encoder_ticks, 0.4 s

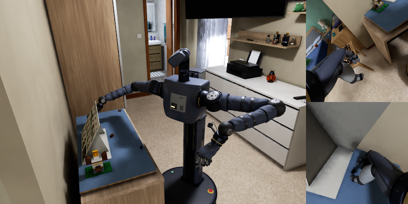R joints 121 114 -131 82 87 -38 11, 355 -694 817, 16 21 -97, 79 -61 0, 23, tips 15 20 125, 15 73 126, 6 43 74, -10 41 66, -22 39 59. L joints 59 100 -67 133 85 -44 6, 388 334 934, 0 0 -100, -87 50 0, 43, tips 15 -18 125, 24 -75 125, 6 -76 125, -10 -40 66, -22 -39 60. Torso joints 651. Base. Camera 1202 710 1681, -69 -60 -40, -63 77 -5
3426,3349,559,2984,3043,1619,2178,23,15,20,125,15,73,126,6,43,74,-10,41,66,-22,39,59,2720,3189,1285,3560,3018,1547,2114,43,15,-18,125,24,-75,125,6,-76,125,-10,-40,66,-22,-39,60,651,0,0,2048

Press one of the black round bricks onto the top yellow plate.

3443,3341,504,2963,3063,1659,2162,23,15,20,125,15,74,126,6,44,74,-10,41,65,-21,39,59,2720,3189,1285,3560,3018,1548,2113,42,15,-18,125,24,-75,125,6,-76,125,-10,-40,66,-21,-39,60,651,0,0,2048
